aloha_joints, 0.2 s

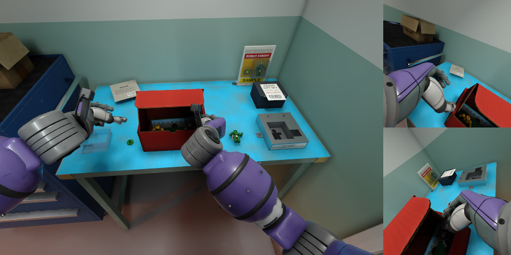R joints 40 13 -37 107 -27 -82 141, 572 -103 130, 81 32 -48, 23 -94 -24, 2, tips 15 37 124, 24 55 126, 6 54 125, -10 41 61. L joints 61 50 -52 122 14 -72 126, 556 150 198, 52 -54 -66, -69 -72 5, 45, tips 15 -17 124, 23 -77 125, 6 -77 125, -10 -41 66. Torso joints 468. Base. Head -8 47. Camera 147 -11 556, 68 -9 -73, -14 -99 0
[1.064, 0.871, -0.914, 2.125, 0.241, -1.249, 2.206, 0.47, 0.015, -0.017, 0.124, 0.023, -0.077, 0.125, 0.006, -0.077, 0.125, -0.010, -0.041, 0.066, 0.697, 0.227, -0.651, 1.862, -0.480, -1.435, 2.454, 0.02, 0.015, 0.037, 0.124, 0.024, 0.055, 0.126, 0.006, 0.054, 0.125, -0.010, 0.041, 0.061, 0.468, 0.000, 0.000, 0.000, -0.140, 0.819]

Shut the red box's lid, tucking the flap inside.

[1.169, 0.922, -0.947, 2.106, 0.390, -1.208, 2.031, 0.47, 0.015, -0.017, 0.124, 0.023, -0.077, 0.125, 0.006, -0.077, 0.125, -0.010, -0.041, 0.066, 0.698, 0.228, -0.651, 1.862, -0.477, -1.434, 2.452, 0.00, 0.015, 0.042, 0.123, 0.023, 0.050, 0.124, 0.006, 0.052, 0.124, -0.010, 0.041, 0.061, 0.468, 0.000, 0.000, 0.000, -0.139, 0.819]
